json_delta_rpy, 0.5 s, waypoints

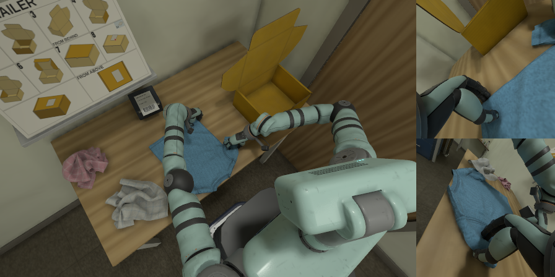R 405 -142 14, 0 0 -100, 55 84 0, 30, tips 12 18 104, 18 61 105, 3 60 105. L 612 -81 14, -1 0 -100, -22 98 0, 28, tips 13 -19 105, 18 -60 105, 3 -60 105. Base. Camera 196 194 897, 32 -28 -91, -60 -80 3

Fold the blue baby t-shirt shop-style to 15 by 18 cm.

{"right": {"position": {"x": -0.2, "y": 0.4, "z": -2.8}, "thumb": {"thumb_x": 0.1, "thumb_y": -0.2, "thumb_z": 0.0}, "index": {"index_x": 0.0, "index_y": 0.1, "index_z": 0.0}, "middle": {"middle_x": 0.0, "middle_y": -0.5, "middle_z": 0.0}}, "left": {"position": {"x": -0.7, "y": 0.2, "z": -2.1}, "thumb": {"thumb_x": 0.8, "thumb_y": 0.0, "thumb_z": 0.4}, "index": {"index_x": 0.0, "index_y": -0.1, "index_z": 0.0}, "middle": {"middle_x": 0.0, "middle_y": 0.7, "middle_z": 0.0}}}
